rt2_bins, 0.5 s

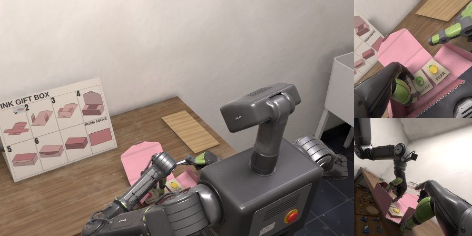R 389 -65 70, 45 73 -52, 28 43 86, 73, tips 15 -14 123, 15 106 124, 6 44 74, -10 40 66, -21 39 59. L 410 66 28, -12 1 -99, -98 13 12, 22, tips 15 -21 124, 15 -73 125, 6 -43 74, -10 -40 66, -21 -39 60. Base. Camera -503 637 1166, 66 -46 -60, -54 -84 5

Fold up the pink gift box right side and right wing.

0 137 147 151 145 118 170 67 128 129 128 128 128 128 128 128 128 128 128 128 128 128 128 128 128 128 128 128 128 183 128 128 128 128 129 128 128 128 128 128 128 128 128 128 128 128 128 128
